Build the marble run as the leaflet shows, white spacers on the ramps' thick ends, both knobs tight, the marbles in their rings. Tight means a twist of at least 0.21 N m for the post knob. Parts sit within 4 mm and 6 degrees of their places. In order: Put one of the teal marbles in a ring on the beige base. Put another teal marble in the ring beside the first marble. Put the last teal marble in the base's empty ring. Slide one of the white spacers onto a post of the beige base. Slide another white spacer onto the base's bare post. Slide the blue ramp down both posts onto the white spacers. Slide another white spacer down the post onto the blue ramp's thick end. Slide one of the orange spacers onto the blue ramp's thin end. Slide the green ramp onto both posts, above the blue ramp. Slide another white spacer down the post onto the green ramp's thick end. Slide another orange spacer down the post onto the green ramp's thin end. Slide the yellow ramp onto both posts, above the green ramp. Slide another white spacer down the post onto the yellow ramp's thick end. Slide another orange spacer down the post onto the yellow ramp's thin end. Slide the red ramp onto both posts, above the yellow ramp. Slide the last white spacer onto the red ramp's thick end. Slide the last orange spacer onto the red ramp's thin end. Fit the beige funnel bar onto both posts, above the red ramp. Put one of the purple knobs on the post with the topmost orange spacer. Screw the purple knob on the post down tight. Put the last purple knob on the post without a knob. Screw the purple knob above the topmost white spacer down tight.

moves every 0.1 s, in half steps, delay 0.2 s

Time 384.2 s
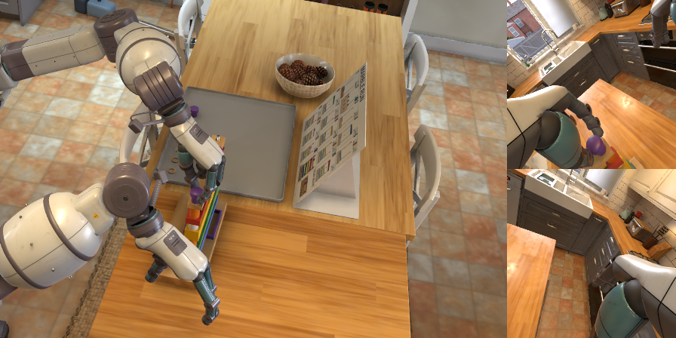C541 R495767456500600500585500447119t521486652i530630654m506630655e378772441 L499762526500600500408500539001t505456653i541425655m509444587e441740642

Lt502506500i498496500
Lt510509500i490492500
Lt516510500i484492500
Lt515507500i485495500
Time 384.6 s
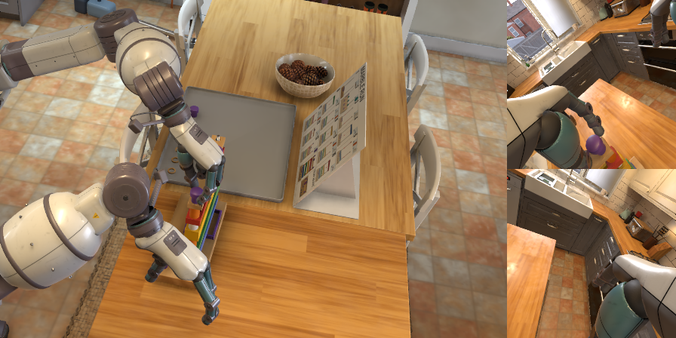C541 R495767456500600500585500447119t521486652i530630654m506630655e378772441 L499762526500600500408500539009t507461653i539420655m509444587e441740642

Lt509501499i491501499
Lt505495499i497506499
Lt502491499i500509499
Lt500492499i501508499
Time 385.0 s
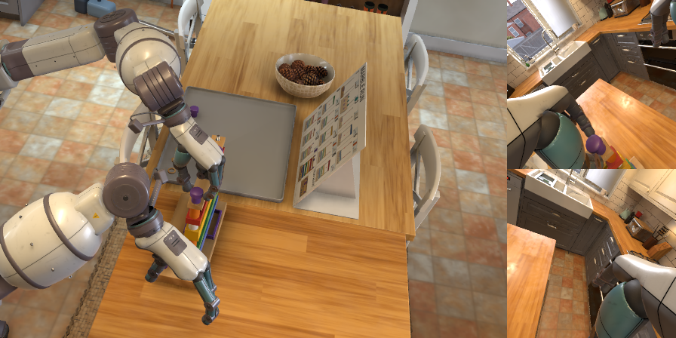C541 R495767456500600500585500447119t521486652i530630654m506630655e378772441 L499762526500600500408500539014t522466653i524418654m509444587e441740642

Lt499493499i502507499
Lt497493499i503507499
Lt495493499i505508499
Lt494492499i506509498
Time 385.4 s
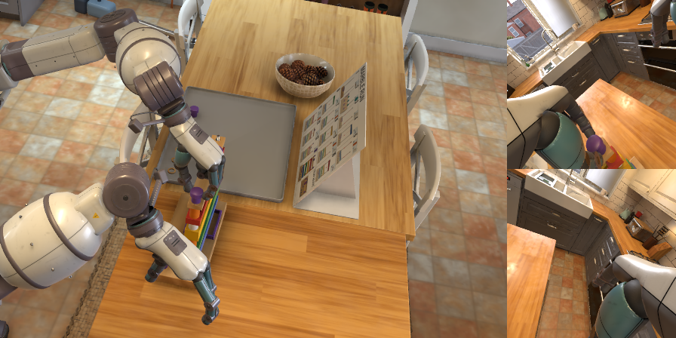C541 R495767456500600500585500447119t521486652i530630654m506630655e378772441 L499762526500600500408500539011t520463653i526419655m509444587e441740642

Lt493491499i506510498
Lt494490499i506511498
Lt495489499i504512498
Lt497490499i502511498
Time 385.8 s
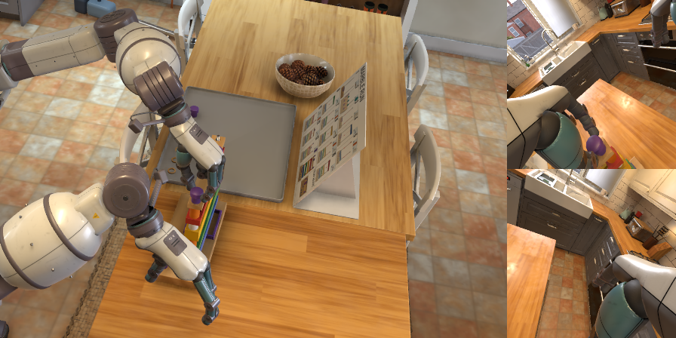C541 R495767456500600500585500447119t521486652i530630654m506630655e378772441 L499762526500600500408500539006t511460653i535421655m509444587e441740642

Lt496497500i503505499
Lt496501500i504502499
Lt496503500i504500499
Lt499505500i500498499
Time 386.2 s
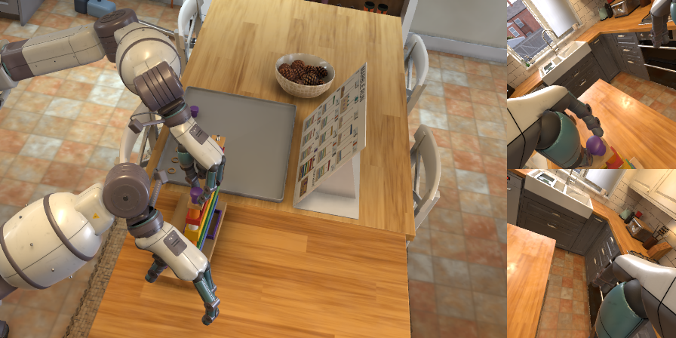C541 R495767456500600500585500447119t521486652i530630654m506630655e378772441 L499762526500600500408500539000t505455653i541425655m509444587e441740642

Lt506509500i493494500
Lt514510500i486492500
Lt517508500i484493500
Lt512503500i488498500
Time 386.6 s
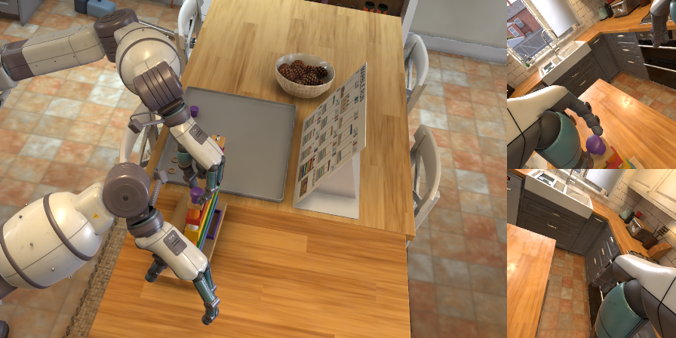C541 R495767456500600500585500447119t521486652i530630654m506630655e378772441 L499762526500600500408500539012t510464653i535418655m509444587e441740642

Lt506497499i495504499
Lt502492499i499508499
Lt501491499i500509499
Lt499493499i501507499
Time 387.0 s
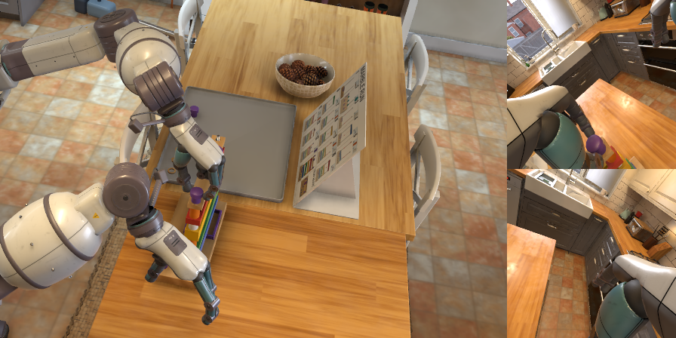C541 R495767456500600500585500447119t521486652i530630654m506630655e378772441 L499762526500600500408500539013t522464653i524418654m509444587e441740642

Lt498493499i503507499
L500502500t496493498i505508498
Lt494492498i506508498
Lt493491499i506509498
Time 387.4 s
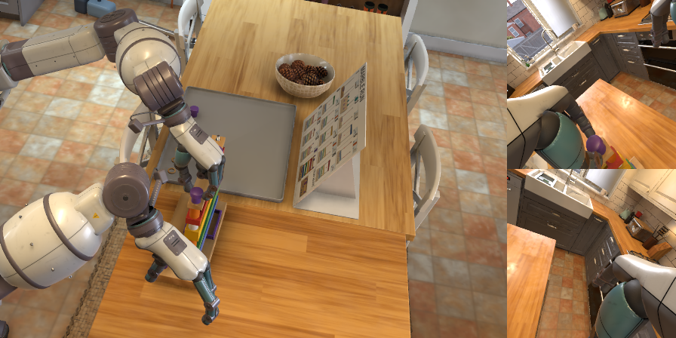C541 R495767456500600500585500447119t521486652i530630654m506630655e378772441 L499762526500600500408500539011t520463653i526419655m509444587e441740642

Lt494490499i506510498
Lt495490499i505511498
Lt497490499i503512498
Li501511498
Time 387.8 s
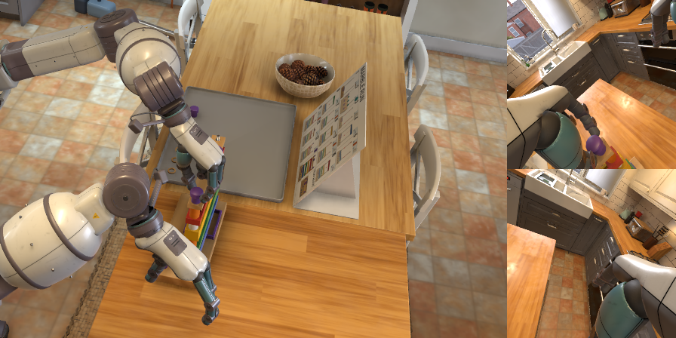C541 R495767456500600500585500447119t521486652i530630654m506630655e378772441 L499762526500600500408500539005t510458653i536422655m509444587e441740642

Lt496499500i503503499
Lt495502500i504500499
Lt497504500i502499499
Lt503507500i496495500
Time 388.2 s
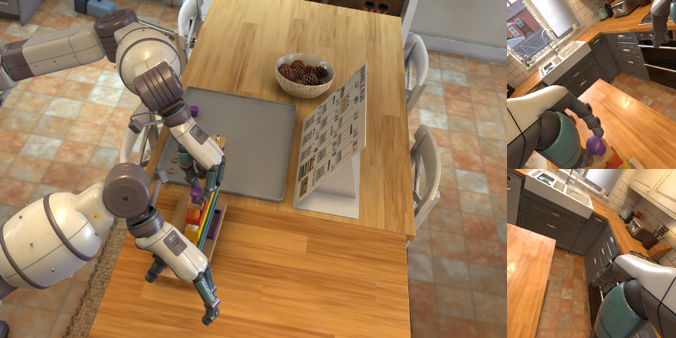C541 R495767456500600500585500447119t521486652i530630654m506630655e378772441 L499762526500600500408500539001t504456653i542425654m509444587e441740642

Lt511510500i489492500
Lt516509500i484492500
Lt514505500i486497500
Lt508500500i492502500
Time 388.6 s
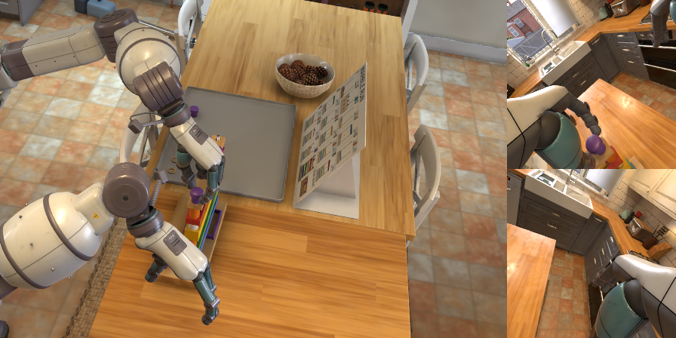C541 R495767456500600500585500447119t521486652i530630654m506630655e378772441 L499762526500600500408500539015t514465653i532417654m509444587e441740642

Lt504494499i498507499
Lt502491499i500509499
Lt500493499i501508499
Lt498493499i502507499
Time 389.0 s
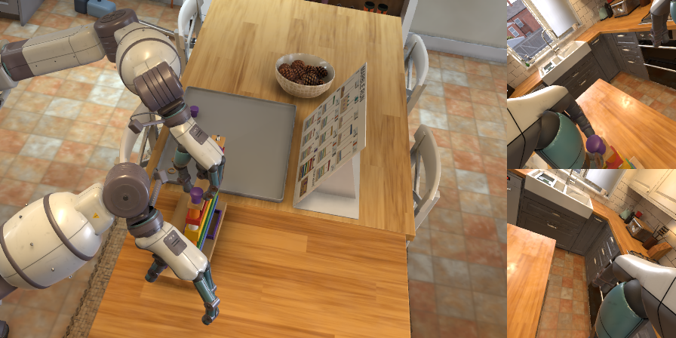C541 R495767456500600500585500447119t521486652i530630654m506630655e378772441 L499762526500600500408500539012t522464653i524419654m509444587e441740642

Lt497493499i504507499
Lt495492499i505508498
Lt494492499i506509498
Lt493491499i506510498
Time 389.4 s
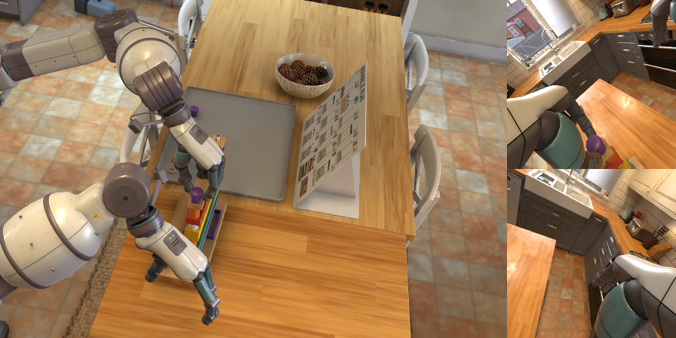C541 R495767456500600500585500447119t521486652i530630654m506630655e378772441 L499762526500600500408500539011t519463653i527419655m509444587e441740642

Lt494490499i506511498
Lt496489499i504512498
Lt498490499i502511498
Lt496498500i502505499
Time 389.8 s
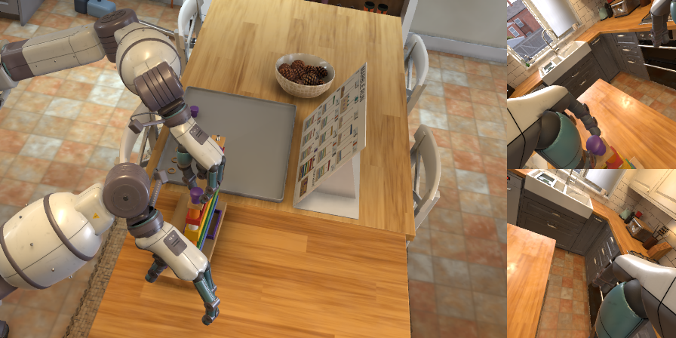C541 R495767456500600500585500447119t521486652i530630654m506630655e378772441 L499762526500600500408500539003t509457653i538423655m509444587e441740642

Lt495502500i503502499
Lt496503500i503500499
Lt500506500i499497500
Lt508509500i492493500
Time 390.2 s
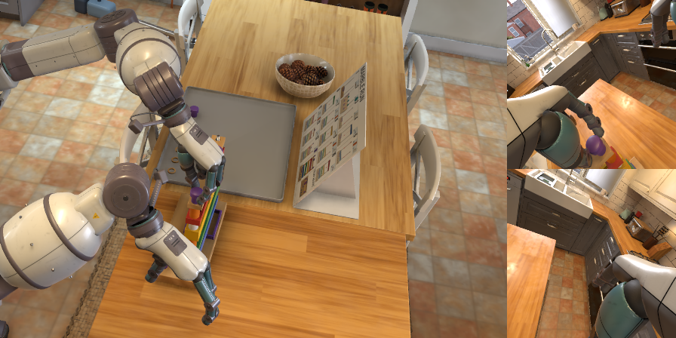C541 R495767456500600500585500447119t521486652i530630654m506630655e378772441 L499762526500600500408500539003t503457653i543424654m509444587e441740642

Lt515510500i485492500
Lt516507500i484494500
Lt511502499i490499499
Lt505496499i496505499
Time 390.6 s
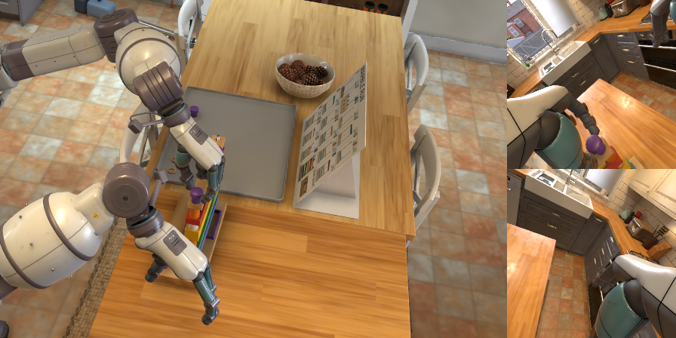C541 R495767456500600500585500447119t521486652i530630654m506630655e378772441 L499762526500600500408500539016t517467653i528416655m509444587e441740642

Lt502492499i499508499
Lt500492499i501508499
Lt499493499
Lt497493499i503507499
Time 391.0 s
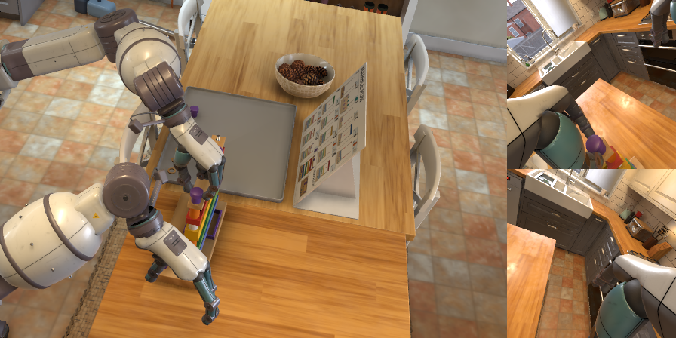C541 R495767456500600500585500447119t521486652i530630654m506630655e378772441 L499762526500600500408500539012t522464653i523419654m509444587e441740642

Lt496493499i505508499
Lt494492499i506509498
Lt494491499i507510498
Lt494490499i506511498
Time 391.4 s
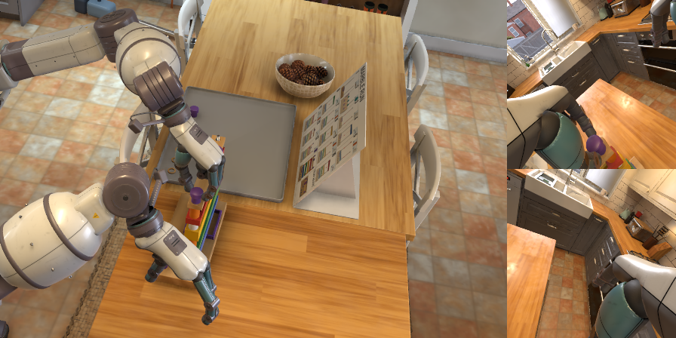C541 R495767456500600500585500447119t521486652i530630654m506630655e378772441 L499762526500600500408500539010t516462653i530420655m509444587e441740642

Lt495490499i504511498
Lt497490499i502511498
Lt496497500i503506499
Lt495500500i503503499
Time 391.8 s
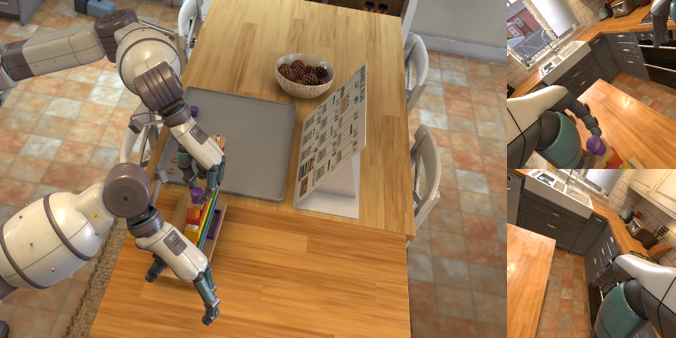C541 R495767456500600500585500447119t521486652i530630654m506630655e378772441 L499762526500600500408500539002t508456653i538423655m509444587e441740642

Lt495502500i504501499
Lt498504500i501498499
Lt505508500i495494500
Lt513510500i487492500
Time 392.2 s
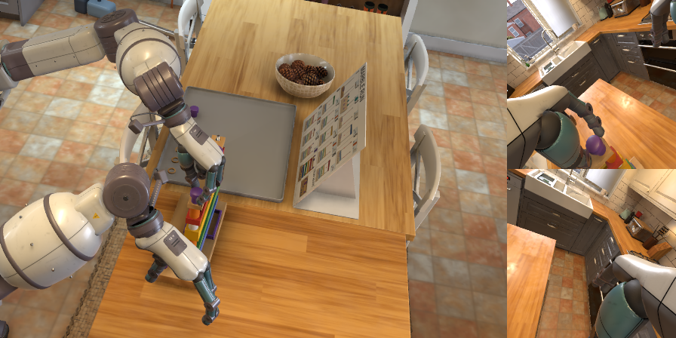C541 R495767456500600500585500447119t521486652i530630654m506630655e378772441 L499762526500600500408500539003t502458653i543424654m509444587e441740642

Lt517509500i484493500
Lt513504500i487497500
Lt507498500i493503500
Lt503493499i498507499
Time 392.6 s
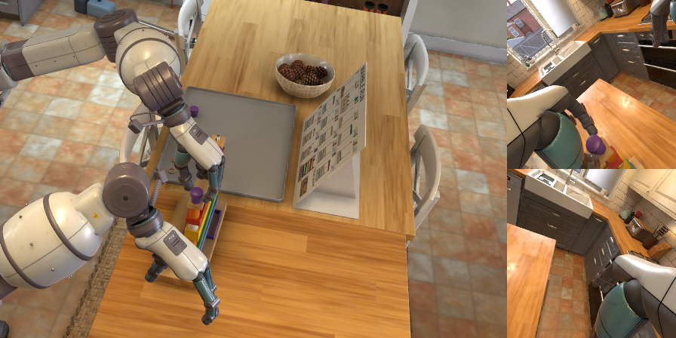C541 R495767456500600500585500447119t521486652i530630654m506630655e378772441 L499762526500600500408500539017t520468653i526415654m509444587e441740642

Lt501491499i500509499
Lt499493499i501508499
Lt498493499i503507499
Lt496493498i504507498
Lt495492499i506508498
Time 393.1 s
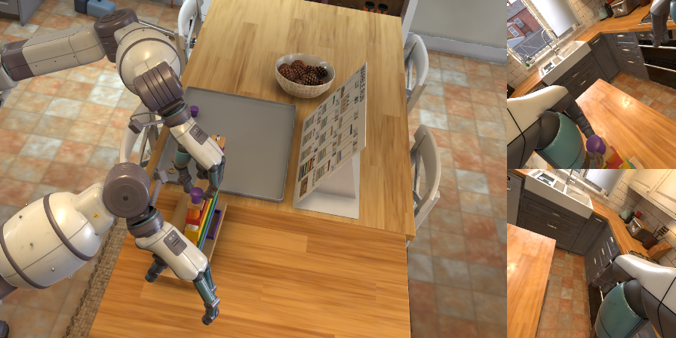C541 R495767456500600500585500447119t521486652i530630654m506630655e378772441 L499762526500600500408500539012t521464653i524419655m509444587e441740642

Lt494491499i507509498
Lt494490499i507510498
Lt494490499i505511498
Lt496490499i503512498
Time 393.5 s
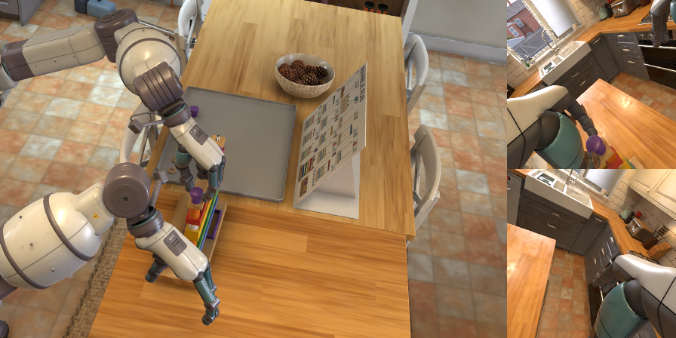C541 R495767456500600500585500447119t521486652i530630654m506630655e378772441 L499762526500600500408500539008t513460653i534420655m509444587e441740642

Lt498491499i501511498
Lt496499500i502504499
Lt495502500i504501499
Lt496504500i503500499
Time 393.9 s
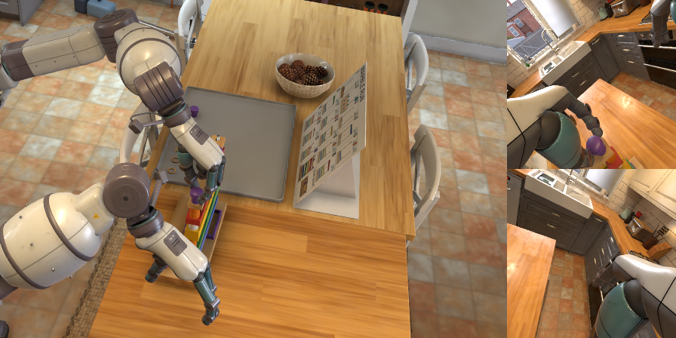C541 R495767456500600500585500447119t521486652i530630654m506630655e378772441 L499762526500600500408500539000t506455653i540425655m509444587e441740642

Lt502507500i498496500
Lt510509500i490492500
Lt516509500i484492500
Lt515507500i485495500
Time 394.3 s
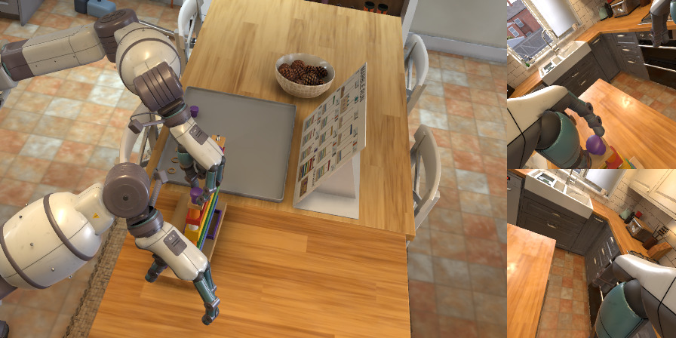C541 R495767456500600500585500447119t521486652i530630654m506630655e378772441 L499762526500600500408500539009t507462653i539420654m509444587e441740642

Lt509501500i491501500
Lt504495499i497506499
Lt502491499i500509499
Lt500492499i501508499
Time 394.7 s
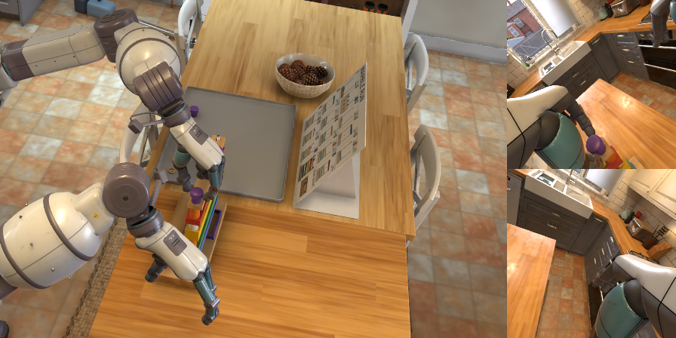C541 R495767456500600500585500447119t521486652i530630654m506630655e378772441 L499762526500600500408500539016t521467653i524417654m509444587e441740642

Lt499493499
Li502507499
L500502500t497493498i503507498
Lt496493499i504508498
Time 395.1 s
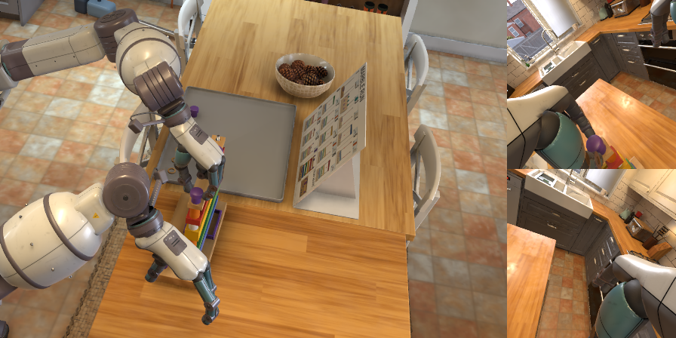C541 R495767456500600500585500447119t521486652i530630654m506630655e378772441 L499762526500600500408500539012t521464653i525419655m509444587e441740642

Lt496493499i504508498
Lt496492499i504508498
Lt497492499i504509498
Lt498493499
